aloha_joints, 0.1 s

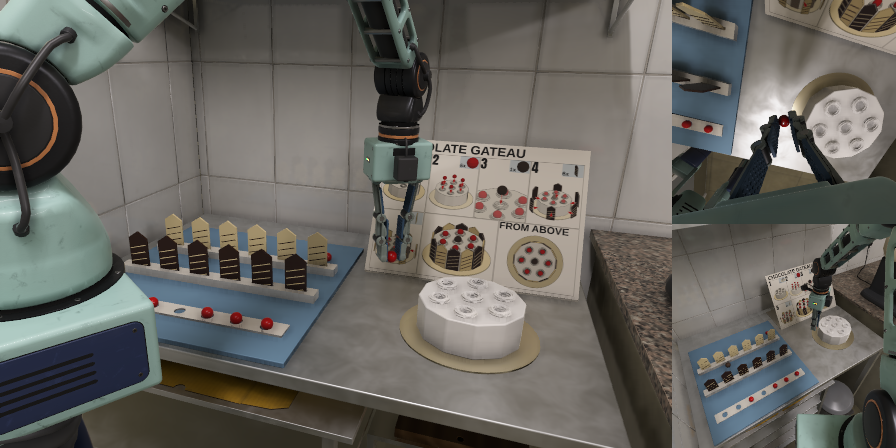R joints 6 43 19 96 -18 44 -43, 553 70 935, 0 0 -100, 90 -44 0, 19. Torso joints 424. Base. Camera -16 -477 1251, 60 73 -33, 78 -63 2
[0.108, 0.744, 0.328, 1.671, -0.312, 0.776, -0.752, 0.14, 0.424, 0.000, 0.000, 0.000]

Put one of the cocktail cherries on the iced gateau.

[0.169, 0.822, 0.326, 1.500, -0.313, 0.863, -0.851, 0.13, 0.424, 0.000, 0.000, 0.000]
